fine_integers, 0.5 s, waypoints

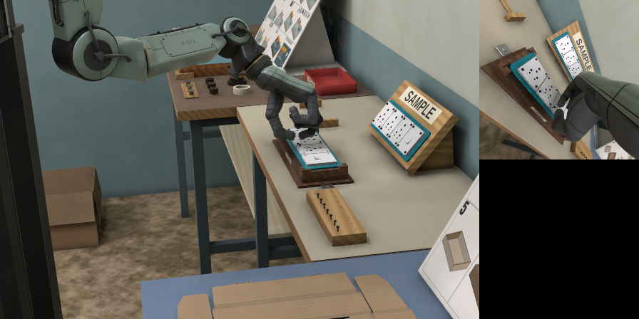R 478 196 55, 10 -43 -90, 97 23 0, 0, tips 22 43 129, 24 69 130, 8 53 89, -13 48 80. Base. Camera 528 -1388 619, -10 93 -36, 99 9 -4
47773,19573,5494,17069,21685,-3943,0,2166,4335,12903,2432,6940,13042,816,5269,8906,-1319,4850,7979,0,0,0

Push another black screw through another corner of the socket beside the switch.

47102,19359,4088,17076,21677,-3947,0,2154,4295,12904,2420,6929,13031,739,5286,8908,-1316,4854,7926,8,-3,2
